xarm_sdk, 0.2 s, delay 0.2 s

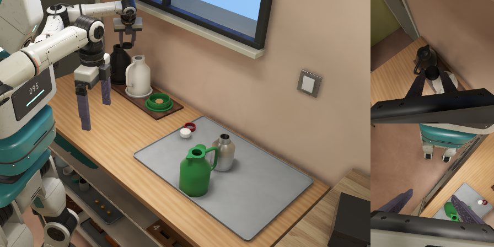R 371 -33 434, 0 0 -100, 0 100 0, 128. L 134 799 263, -22 41 -88, 88 47 0, 44. Base. Camera 836 -930 1107, -18 80 -58, 97 25 5
right.set_servo_cartesian([370.6, -33.5, 434.0, 179.9, 0.0, 180.0])
right.set_gripper_position(850)
left.set_servo_cartesian([134.3, 798.9, 262.5, -179.9, -28.0, 117.9])
left.set_gripper_position(292)
base.move(0.0, 0.0, 0.0)

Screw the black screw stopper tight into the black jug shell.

right.set_servo_cartesian([370.7, -33.4, 433.9, 179.9, 0.0, 180.0])
left.set_servo_cartesian([74.8, 852.7, 262.7, -179.8, -28.6, 126.2])
left.set_gripper_position(229)
